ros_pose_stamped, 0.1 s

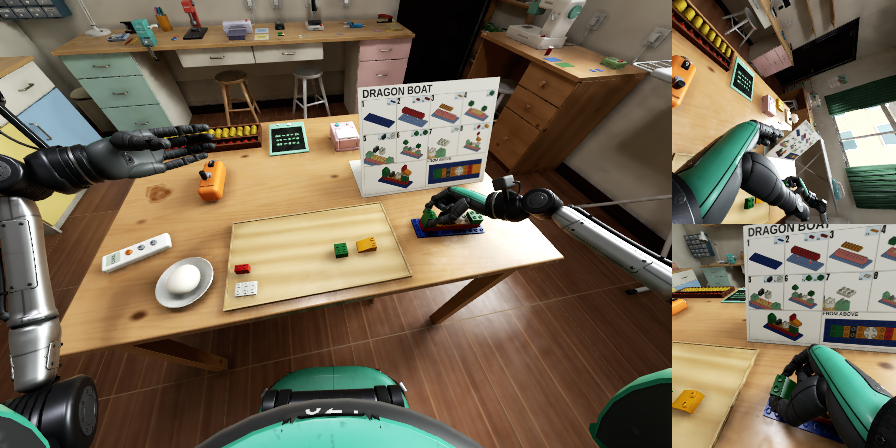R 511 -267 54, -5 64 -77, 100 5 -3, 14, tips 19 27 124, 16 66 124, 6 45 63, -10 43 56, -22 42 51. L 495 240 300, 0 -99 13, -93 5 37, 96, tips 15 12 123, 21 -106 124, 4 -106 125, -13 -107 122, -28 -104 102. Base. Head -2 44. Camera 139 -2 512, 61 -2 -79, -3 -100 1
right_pose: {position: {x: 0.5108, y: -0.2675, z: 0.0541}, orientation: {x: -0.653, y: -0.677, z: -0.225, w: 0.254}}
right_gripper: {position: 0.0139}
right_thumb: {thumb_x: 0.0186, thumb_y: 0.0265, thumb_z: 0.1236}
right_index: {index_x: 0.0162, index_y: 0.0661, index_z: 0.1244}
right_middle: {middle_x: 0.0064, middle_y: 0.0448, middle_z: 0.0627}
right_ring: {ring_x: -0.0102, ring_y: 0.0433, ring_z: 0.0560}
right_little: {little_x: -0.0218, little_y: 0.0420, little_z: 0.0509}
left_pose: {position: {x: 0.4951, y: 0.2404, z: 0.3001}, orientation: {x: 0.546, y: -0.371, z: 0.420, w: 0.623}}
left_gripper: {position: 0.0960}
left_thumb: {thumb_x: 0.0150, thumb_y: 0.0120, thumb_z: 0.1231}
left_index: {index_x: 0.0211, index_y: -0.1056, index_z: 0.1242}
left_middle: {middle_x: 0.0040, middle_y: -0.1062, middle_z: 0.1253}
left_ring: {ring_x: -0.0126, ring_y: -0.1069, ring_z: 0.1215}
left_little: {little_x: -0.0281, little_y: -0.1044, little_z: 0.1022}
base: {forward: 0.0000, left: 0.0000, turn_left: 0.000}
head: {pan: -0.033, tilt: 0.774}

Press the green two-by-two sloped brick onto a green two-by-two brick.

right_pose: {position: {x: 0.5106, y: -0.2666, z: 0.0518}, orientation: {x: -0.656, y: -0.676, z: -0.215, w: 0.259}}
right_gripper: {position: 0.0002}
right_thumb: {thumb_x: 0.0186, thumb_y: 0.0365, thumb_z: 0.1216}
right_index: {index_x: 0.0172, index_y: 0.0561, index_z: 0.1224}
right_middle: {middle_x: 0.0063, middle_y: 0.0448, middle_z: 0.0628}
right_ring: {ring_x: -0.0108, ring_y: 0.0429, ring_z: 0.0553}
right_little: {little_x: -0.0214, little_y: 0.0419, little_z: 0.0510}
left_pose: {position: {x: 0.4975, y: 0.2395, z: 0.2994}, orientation: {x: 0.546, y: -0.371, z: 0.419, w: 0.623}}
